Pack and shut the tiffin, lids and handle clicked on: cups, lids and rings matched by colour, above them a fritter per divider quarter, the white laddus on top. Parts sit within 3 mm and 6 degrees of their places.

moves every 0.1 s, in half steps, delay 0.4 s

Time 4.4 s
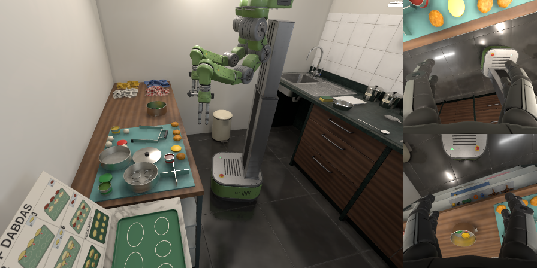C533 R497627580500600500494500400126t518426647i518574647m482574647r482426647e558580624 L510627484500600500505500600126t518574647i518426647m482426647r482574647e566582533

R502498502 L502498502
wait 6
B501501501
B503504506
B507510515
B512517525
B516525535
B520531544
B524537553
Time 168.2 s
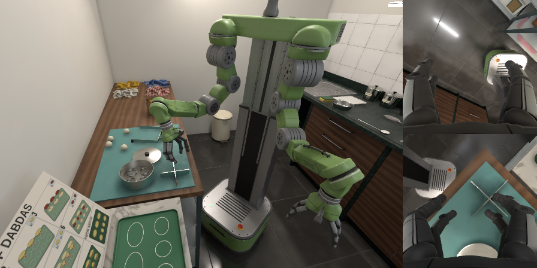C533 R477656426534592479448500415086t518449647i518550647m482538647r482464647e515614487 L601660337500600500427500568126t518574647i518426647m482426647r482574647e600618412

hold
hold
hold
hold
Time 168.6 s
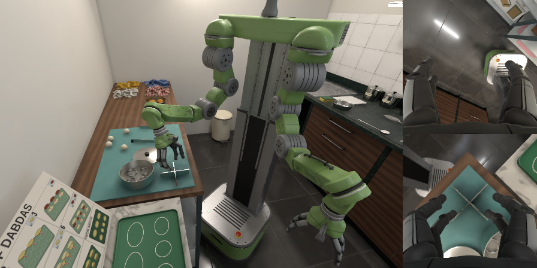C533 R474656419534592479448500415086t518449647i518550647m482538647r482464647e512614480 L598660331500600500426500568126t518574647i518426647m482426647r482574647e597618406

hold
hold
hold
hold
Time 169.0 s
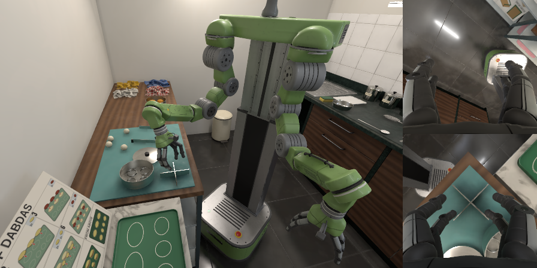C533 R474656420534592479448500415086t518449647i518550647m482538647r482464647e511614480 L599659332500600500426500568126t518574647i518426647m482426647r482574647e597618406

hold
hold
hold
hold
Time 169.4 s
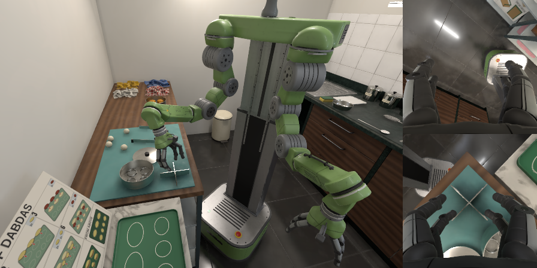C533 R474656420534592479448500415086t518449647i518550647m482538647r482464647e511614480 L599660331500600500426500568126t518574647i518426647m482426647r482574647e597618405

hold
Rm500495500r500505500
hold
hold
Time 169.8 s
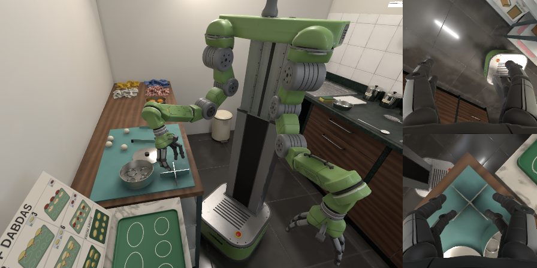C533 R474656420534592479448500415086t518449647i518550647m482538647r482464647e511614480 L599660331500600500426500568126t518574647i518426647m482426647r482574647e597618405

Rm500496500r500504500
Rm500496500r500504500
Rm500496500r500504500
Rm500496500r500504500
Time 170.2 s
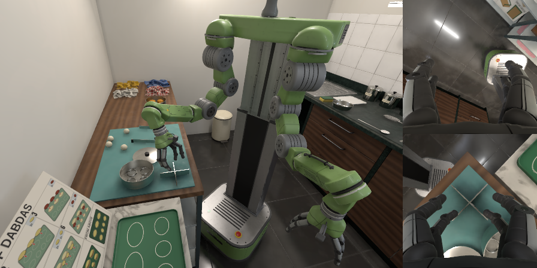C533 R474656420534592479448500415086t518449647i518550647m482533647r482469647e511614480 L599660331500600500426500568126t518574647i518426647m482426647r482574647e597618405

Rm500496500r500504500
Rm500496500r500504500
Rm500496500r500504500
Rm500496500r500504500
Rm500496500
R502502500m500496500
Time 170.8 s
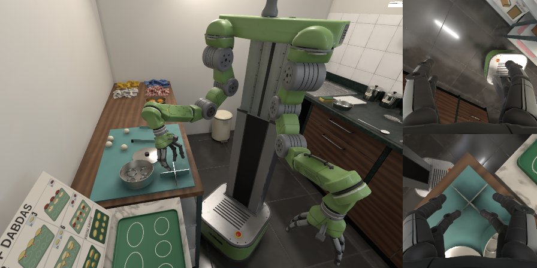C533 R474656420534592479448500415086t518449647i518550647m482525647r482477647e511614480 L599660331500600500426500568126t518574647i518426647m482426647r482574647e597618405

R511514495
R523526491
R523538491
R515542494
R508536497
R502526502
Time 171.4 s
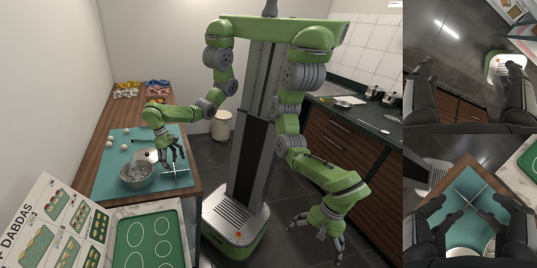C533 R476659419534592479448500415086t518449647i518550647m482522647r482479647e513616481 L599660331500600500426500568126t518574647i518426647m482426647r482574647e597618405

R500518502
R500512502
R500506502
hold
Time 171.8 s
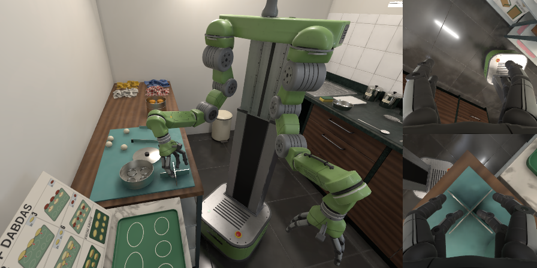C533 R478666418534592479448500415086t518449647i518550647m482521647r482479647e514620481 L599660331500600500426500568126t518574647i518426647m482426647r482574647e597618405

hold
hold
Rm500488499r500512499
hold
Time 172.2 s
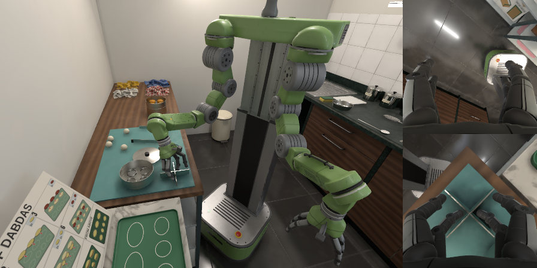C533 R478668418534592479448500415086t518449647i518550647m482521647r482479647e514621482 L599660331500600500426500568126t518574647i518426647m482426647r482574647e597618405

Rm500488499r500512499
Rm500493499r500508499
Rm500489497r500511497
Rm500486496r500514496
hold
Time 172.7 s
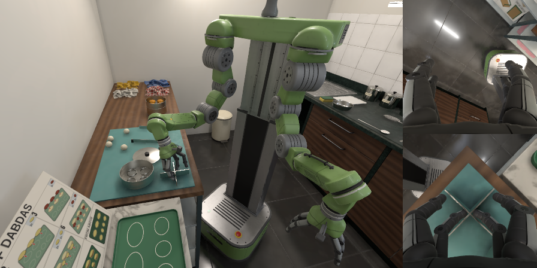C533 R478668418534592479448500415086t518449647i518550647m482512647r482488647e514621482 L599660331500600500426500568126t518574647i518426647m482426647r482574647e597618405

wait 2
R502478502502502504500
R504450500505506507500
R500422498510512517500
R490408501517520524500
R461416509521524528500
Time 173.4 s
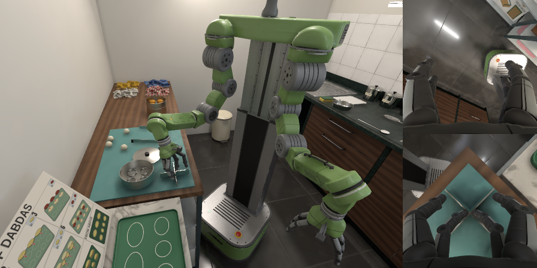C533 R478667418533592480447500415086t518449647i518550647m482511648r482489648e514620482 L599660331500600500426500568126t518574647i518426647m482426647r482574647e597618405

R430436523521528526500
R408464541519532520500
R400486558516534514500
R405496578513536510500
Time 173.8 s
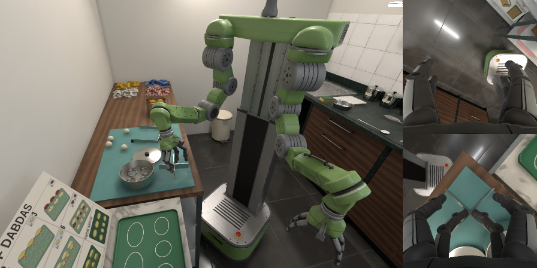C533 R476652418519597485438500421086t518449647i518550647m482511648r482489648e514613480 L599660331500600500426500568126t518574647i518426647m482426647r482574647e597618405

R415496593511538509500
R426494604507538505500
R437494610504540503500
R448494617502542502500
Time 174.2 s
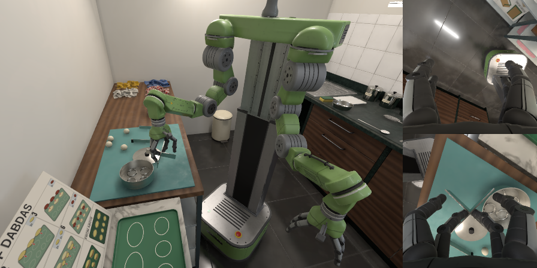C533 R457645427504600496422500438086t518449647i518550647m482511648r482489648e509609478 L599660331500600500426500568126t518574647i518426647m482426647r482574647e597618405

R456494622502542502500
R465494625502542500500
R471494626502540500500
R473494628502540500500
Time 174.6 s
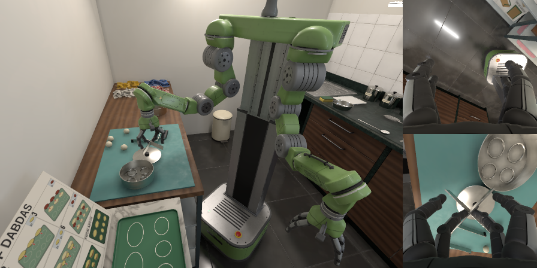C533 R442644449500600499407500463086t518449647i518550647m482511648r482489648e506608482 L599659331500600500426500568126t518574647i518426647m482426647r482574647e597618405

R475492628500542500500
R475492630498540502500
R476492632494538503500
R476490636490538503500
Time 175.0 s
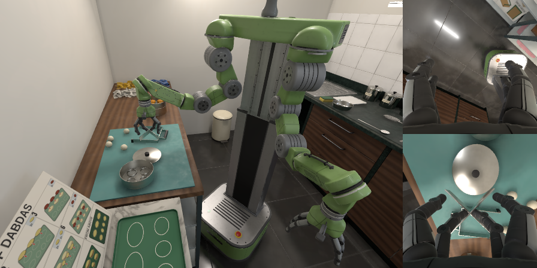C533 R434643478500600499400500496086t518449647i518550647m482511648r482489648e505607488 L599659331500600500426500568126t518574647i518426647m482426647r482574647e597618405

R479490640486538504500
R481488641481534506500
R483488643475532511500
R487486645472530516500
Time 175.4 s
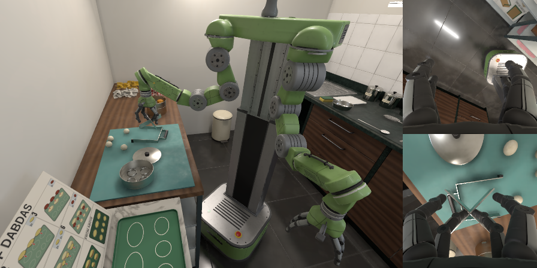C533 R428641505499600494403500524086t518449647i518550647m482511648r482489648e499606495 L599659331500600500426500568126t518574647i518426647m482426647r482574647e597618405

R489486644470526520500
R491488642474520517500
R491490640482514514500
R488490634
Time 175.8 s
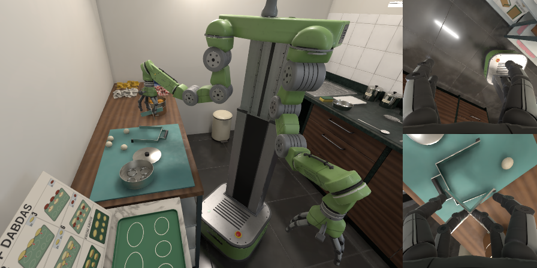C533 R424639534489597478412501547086t518449647i518550647m482511648r482489648e492605510 L599659331500600500426500568126t518574647i518426647m482426647r482574647e597618405

R487490626498502504500
R486492617
R489494606
R490498586
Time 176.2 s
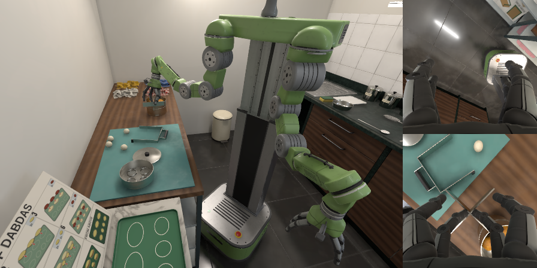C533 R421637560478591466417501556086t518449647i518550647m482511648r482489648e485602531 L599659332500600500426500568126t518574647i518426647m482426647r482574647e597618405

R492500565
R495504543
R497506529
R498508514
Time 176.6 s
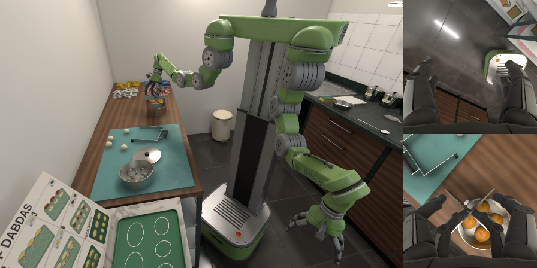C533 R419636584478591465417501556086t518449647i518550647m482511648r482489648e479590547 L599659332500600500426500568126t518574647i518426647m482426647r482574647e597618405

R499506506
R500504502
R502502502
R502500500
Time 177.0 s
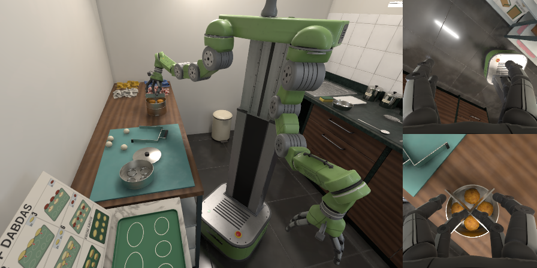C533 R417638592478591466417501556086t518449647i518550647m482511648r482489648e478583552 L599659332500600500426500568126t518574647i518426647m482426647r482574647e597618405

hold
hold
hold
hold
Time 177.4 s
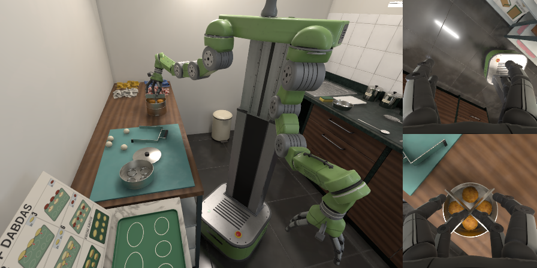C533 R417639593477591466417500556086t518449647i518550647m482511648r482489648e478583552 L599659332500600500426500568126t518574647i518426647m482426647r482574647e597618405

hold
R503496496
hold
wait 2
R502508498507500495500
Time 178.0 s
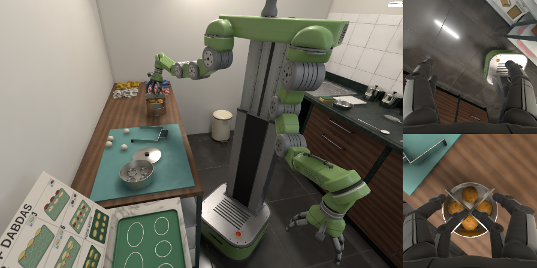C533 R417639593477591466417500556086t518449647i518550647m482511648r482489648e478583552 L599659332500600500426500568126t518574647i518426647m482426647r482574647e597618405

R502518496515500490500
R502518496513502492500
R500510498
R500504496
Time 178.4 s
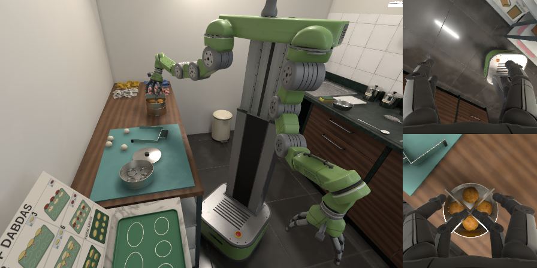C533 R417640593478592468417500556086t518449647i518550647m482511648r482489648e478585551 L599659332500600500426500568126t518574647i518426647m482426647r482574647e597618405

R500502496498500500500
R502504498494500503500
R506508501491500505500
R506508503491500507500
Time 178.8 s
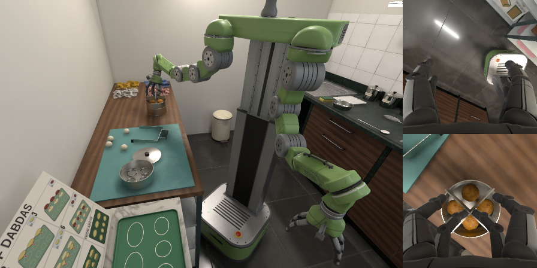C533 R417643592481595474418500557086t518449647i518550647m482511648r482489648e477588549 L599659332500600500426500568126t518574647i518426647m482426647r482574647e597618405

R506510501491500507500
R504514502
R502520500
R502524498
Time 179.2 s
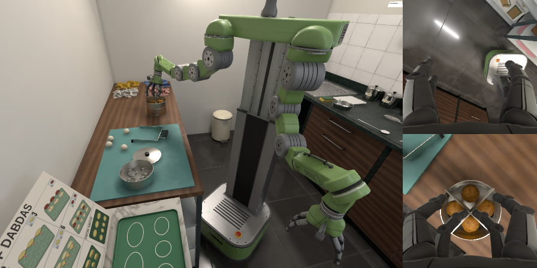C533 R417644593479592468417500556086t518449647i518550647m482511648r482489648e478586551 L599659332500600500426500568126t518574647i518426647m482426647r482574647e597618405

R502520498
R502516500
R502512500
R502508500
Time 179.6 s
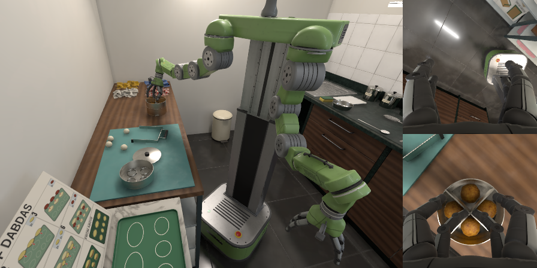C533 R417649593477591466417500556086t518449647i518550647m482511648r482489648e478586552 L599659332500600500426500568126t518574647i518426647m482426647r482574647e597618405

R502504500
hold
hold
hold
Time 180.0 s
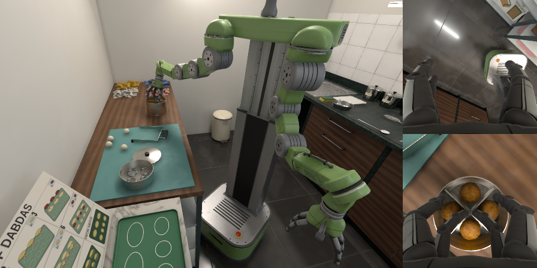C533 R417652593477591466417500556086t518449647i518550647m482511648r482489648e478585552 L599659332500600500426500568126t518574647i518426647m482426647r482574647e597618405

Rm500503500r500497500
Rm500505500r500496500
Rm500506500r500495500
Rm500504500r500496500
Rm500500499r500499500
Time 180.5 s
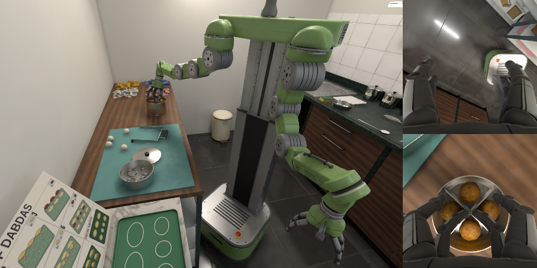C533 R417652593477591466417500556086t518449647i518550647m482511648r482489648e478585552 L599659332500600500426500568126t518574647i518426647m482426647r482574647e597618405

Rm500498499r500501499
Rm500498499
Rm500499499r500501499
Rr500500499
hold
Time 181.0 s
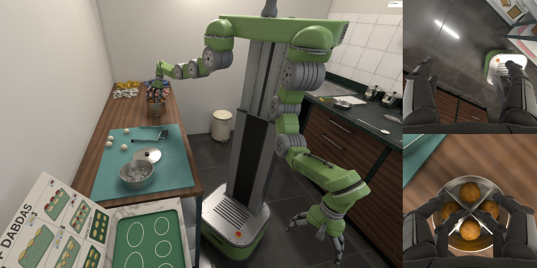C533 R417652593477591466417500556086t518449647i518550647m482514647r482486647e478585552 L599659332500600500426500568126t518574647i518426647m482426647r482574647e597618405

hold
R502474498
R503450494
R506446463502496500500
R507460427502492498500
R509480394504488498500
R509494376503486496500
R510506368503486496500
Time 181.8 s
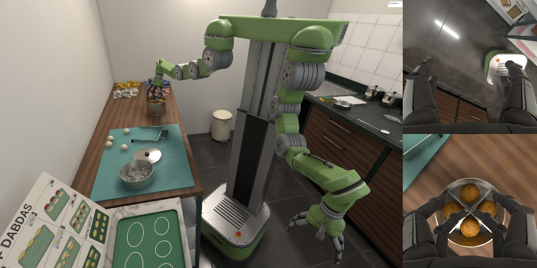C533 R418646592477591467417500556086t518449647i518550647m482514647r482486647e479589549 L599659332500600500426500568126t518574647i518426647m482426647r482574647e597618405

R510508370505484495500
R510510370505482495500
R510508370505480495500 L502500500
R510508370505480495500
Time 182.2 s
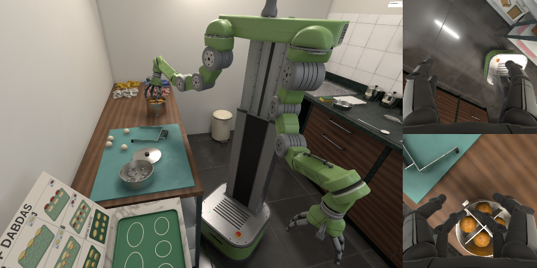C533 R419642570481593469413499550086t518449647i518550647m482514647r482485647e483604532 L599659332500600500426500568126t518574647i518426647m482426647r482574647e597618405

R512508370507480495500
R513510372507478495500
R511510372507478495500
R510510370508478497500
